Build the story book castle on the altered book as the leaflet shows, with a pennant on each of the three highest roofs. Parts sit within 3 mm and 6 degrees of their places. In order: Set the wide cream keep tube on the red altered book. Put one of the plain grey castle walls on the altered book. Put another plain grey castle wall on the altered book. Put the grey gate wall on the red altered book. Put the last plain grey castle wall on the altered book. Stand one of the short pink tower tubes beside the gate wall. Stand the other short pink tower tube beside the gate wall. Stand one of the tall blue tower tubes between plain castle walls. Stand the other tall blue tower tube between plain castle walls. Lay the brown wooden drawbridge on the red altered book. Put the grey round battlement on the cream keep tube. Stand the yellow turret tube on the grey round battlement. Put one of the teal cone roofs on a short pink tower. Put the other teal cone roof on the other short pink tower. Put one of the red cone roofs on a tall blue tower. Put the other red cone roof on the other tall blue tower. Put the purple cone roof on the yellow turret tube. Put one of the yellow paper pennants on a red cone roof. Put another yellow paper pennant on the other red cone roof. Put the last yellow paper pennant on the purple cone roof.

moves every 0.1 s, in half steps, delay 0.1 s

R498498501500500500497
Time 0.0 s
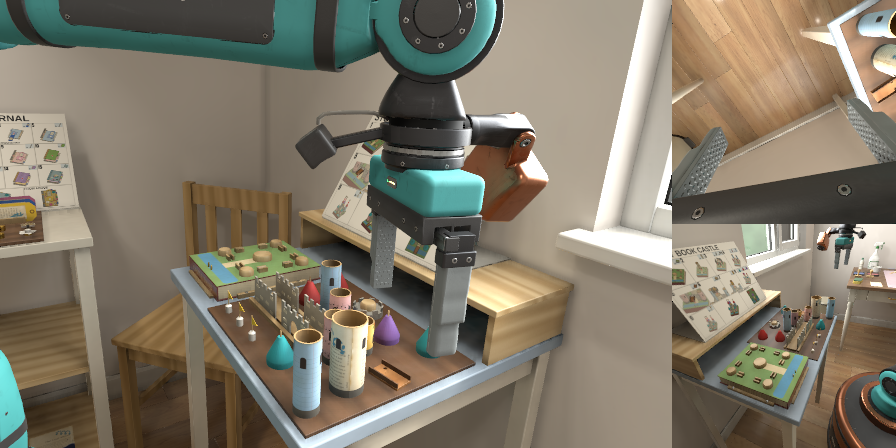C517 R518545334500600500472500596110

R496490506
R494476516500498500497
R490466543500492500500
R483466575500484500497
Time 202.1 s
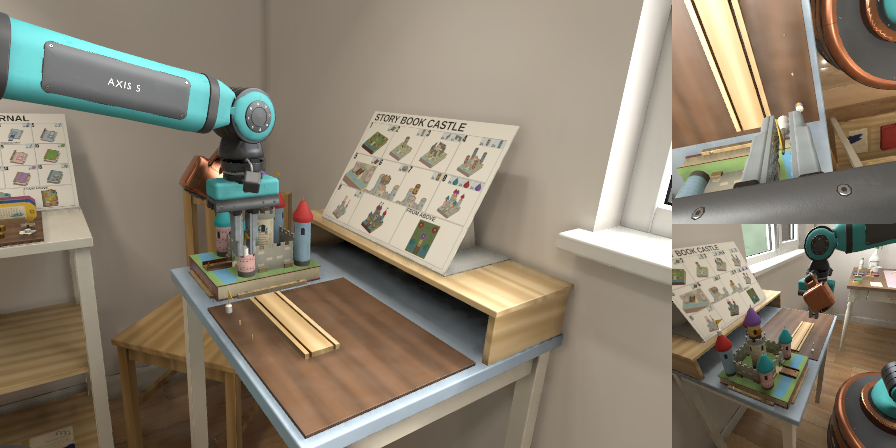C517 R464563430500600500416500445011

R538406602502500499500
R543424615
R546446627
R549464634
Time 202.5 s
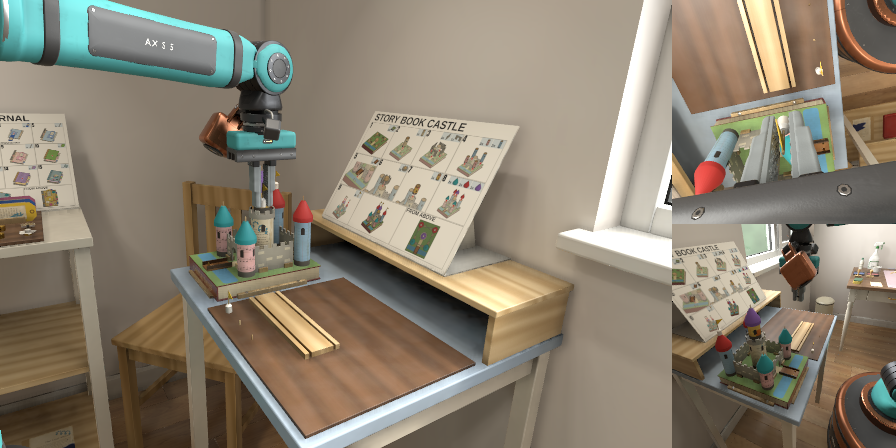C517 R470548447500600501416500445011

R551482637
R550494636
R548510626
R543524611
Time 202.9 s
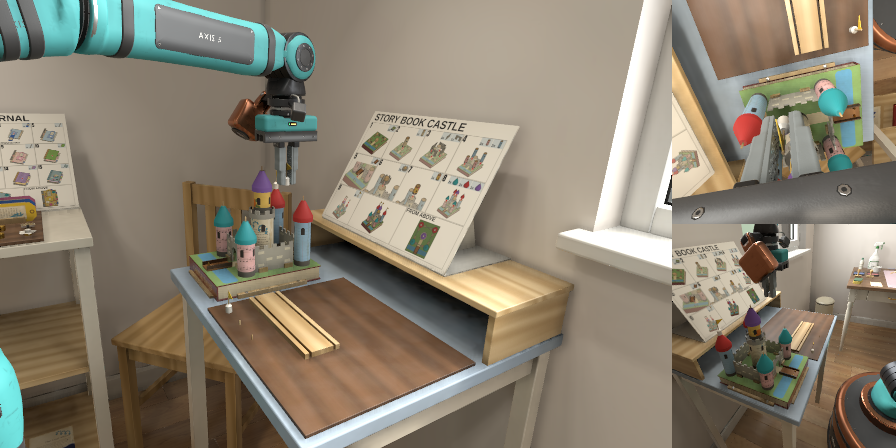C517 R479545469500600500416500445011

R530536575
R516538541
R504526513
hold
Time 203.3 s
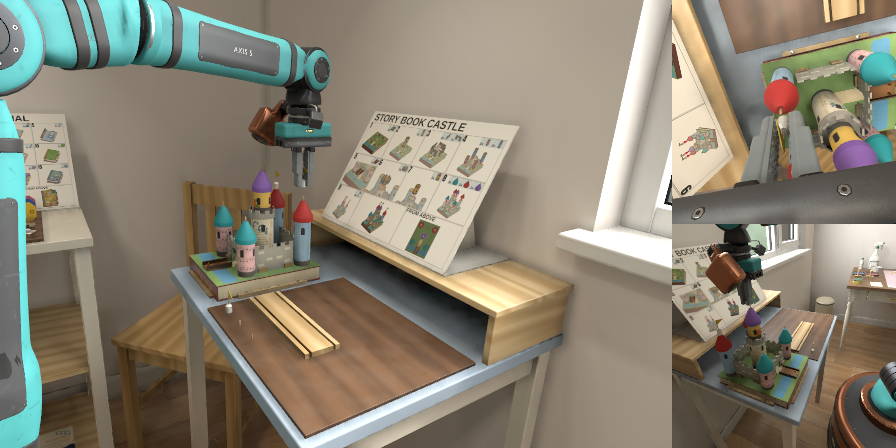C517 R484550481500600500416500445011

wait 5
R498498496
hold
hold
R498500496
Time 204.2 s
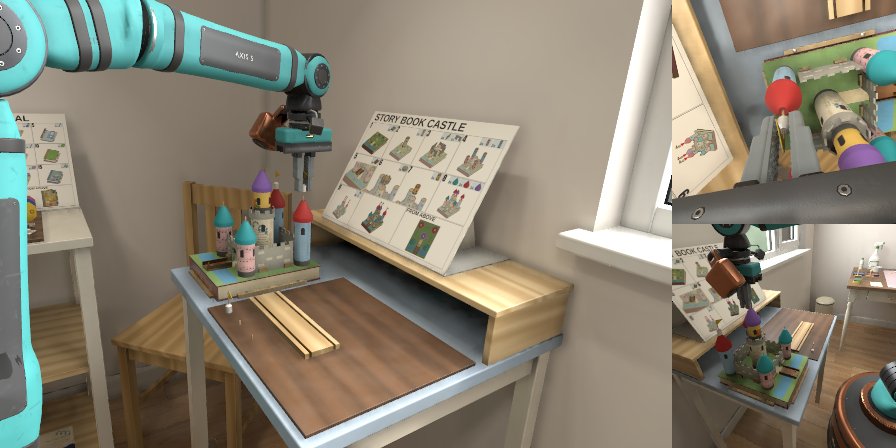C517 R484552482500600501416501445011

R501502497
R501508497
R499512498
R499516498
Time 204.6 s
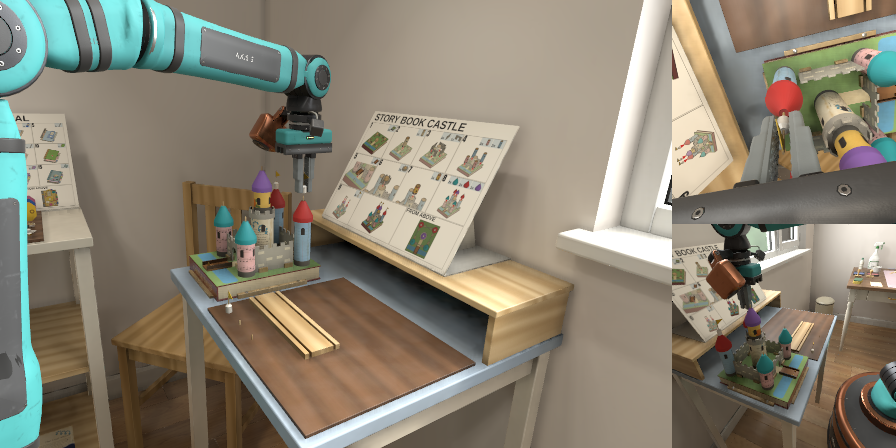C517 R484553482500600501416501445011

R497516499
R499516498
R499516498
hold
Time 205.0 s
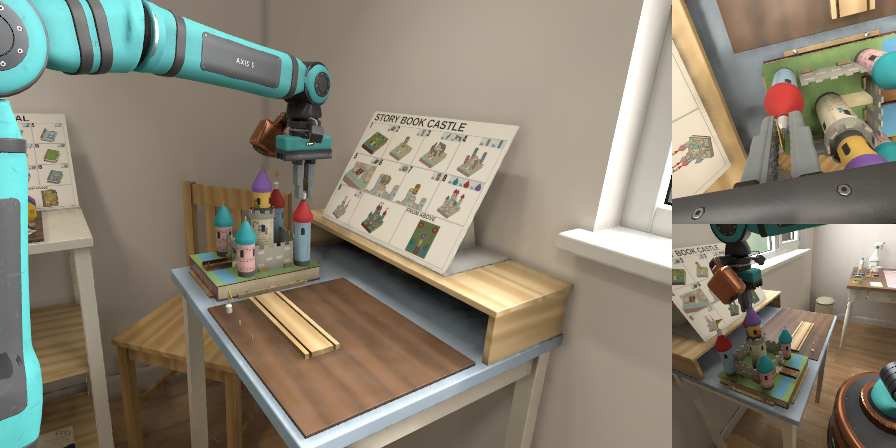C517 R484556482500600501416501445011

hold
hold
hold
R498498496500500500510
hold
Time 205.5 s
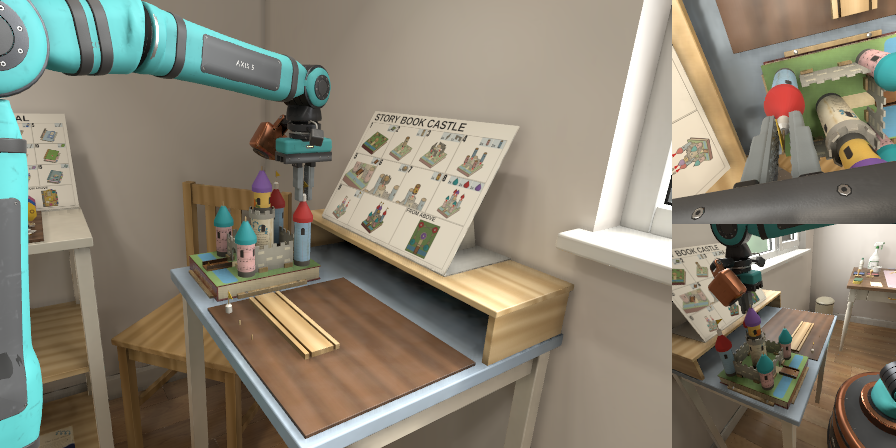C517 R484557482500600501416501445012

hold
hold
R499494498
R499478498
R499454498
